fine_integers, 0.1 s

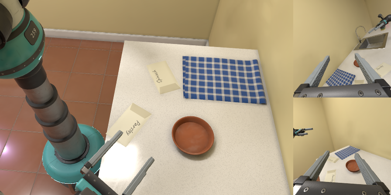R 407 -313 302, 50 86 -9, 82 -51 -27, 80. L 343 200 394, 71 -70 -7, -67 -63 -39, 80. Camera 448 -529 829, -4 56 -83, 100 9 1
40694,-31269,30187,-17253,-6937,-13387,8000,34275,20003,39353,17631,-11917,19497,8000

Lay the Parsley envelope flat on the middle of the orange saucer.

40715,-30458,29316,-17801,-6166,-13218,7400,34279,19997,39403,17627,-11927,19499,8000
